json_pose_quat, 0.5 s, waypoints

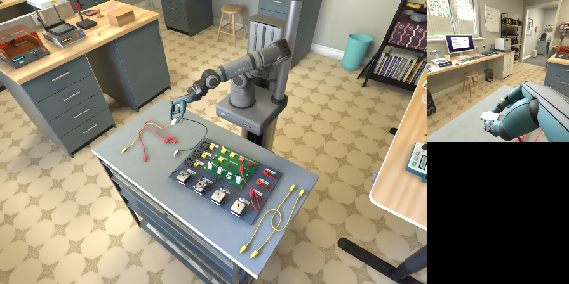R 524 -17 1064, 68 22 -70, 34 -94 4, 5, tips 13 28 104, 13 54 106, 5 38 53. Base. Camera 1014 614 1758, -51 -45 -73, -62 78 -5
{"arm": {"position": [0.524, -0.017, 1.064], "rotation": [0.049, -0.907, -0.168, -0.382], "gripper": 0.005, "thumb": [0.013, 0.028, 0.104], "index": [0.013, 0.054, 0.106], "middle": [0.005, 0.038, 0.053]}, "base": [0.000, 0.000, 0.000]}

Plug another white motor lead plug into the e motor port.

{"arm": {"position": [0.556, -0.053, 1.057], "rotation": [-0.094, -0.833, -0.419, -0.348], "gripper": 0.000, "thumb": [0.014, 0.037, 0.101], "index": [0.014, 0.046, 0.103]}}
